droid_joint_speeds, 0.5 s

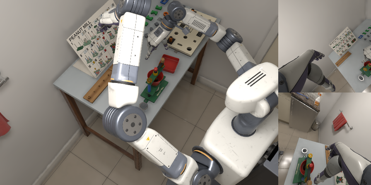R joints 78 38 -50 89 97 -90 -27, 564 -143 334, 0 0 -100, 24 97 0, 72, tips 15 -12 123, 15 106 124, 6 43 76, -10 40 70, -22 38 63. L joints 139 18 -91 63 99 -97 46, 555 82 631, 0 0 -100, -100 0 0, 96, tips 15 12 123, 21 -106 124, 4 -106 125, -13 -107 122, -28 -104 102. Torso joints 743. Base. Camera 48 480 1268, 38 -36 -85, -72 -70 -2

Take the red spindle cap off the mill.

[0.00, 0.00, 0.00, 0.00, 0.00, 0.00, 0.00, 0.25, 0.000, 0.000, 0.000, 0.000, 0.000, 0.000, 0.000, 0.000, 0.000, 0.000, 0.000, -0.004, 0.001, 0.001, -0.004, 0.00, 0.00, 0.00, 0.00, 0.00, 0.00, 0.00, 0.25, 0.000, 0.000, 0.000, -0.010, 0.000, 0.000, 0.003, 0.124, -0.084, 0.005, 0.134, -0.084, 0.014, 0.123, -0.033, 0.000, 0.000, 0.000, 0.000]
